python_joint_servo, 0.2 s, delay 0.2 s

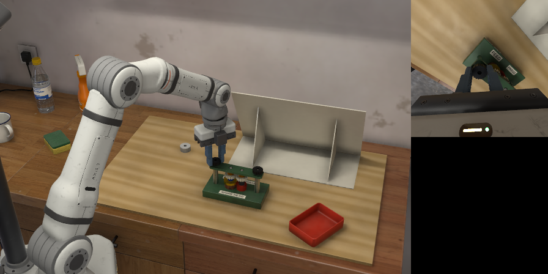R joints -38 27 96 0 57 113, 489 339 124, 0 0 -100, 97 26 0, 28. Torso joints 517. Base. Camera 230 -961 1077, 15 82 -55, 98 -19 -2
arm.servo_j([-0.667, 0.471, 1.674, 0.005, 0.998, 1.970])
arm.gripper.move(0.028)
torso.move(0.517)
base.move(0.000, 0.000, 0.000)

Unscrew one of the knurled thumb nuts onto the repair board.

arm.servo_j([-0.669, 0.468, 1.677, -0.002, 0.994, 1.073])
arm.gripper.move(0.022)
